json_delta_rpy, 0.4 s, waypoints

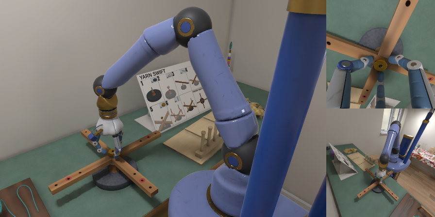R 468 164 931, 0 1 -100, 100 -9 0, 42, tips 0 -29 146, 25 15 146, -25 15 146. Base. Camera -169 472 1471, 67 -58 -47, -65 -76 1

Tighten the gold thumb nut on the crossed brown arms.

{"arm": {"position": {"x": 0.0, "y": -0.5, "z": -0.2}, "rotation": {"roll": -0.1, "pitch": -0.2, "yaw": 50.4}, "thumb": {"thumb_x": 0.0, "thumb_y": 0.6, "thumb_z": -0.4}, "index": {"index_x": 0.3, "index_y": 0.2, "index_z": 0.1}, "middle": {"middle_x": -0.1, "middle_y": 0.1, "middle_z": -0.1}}}
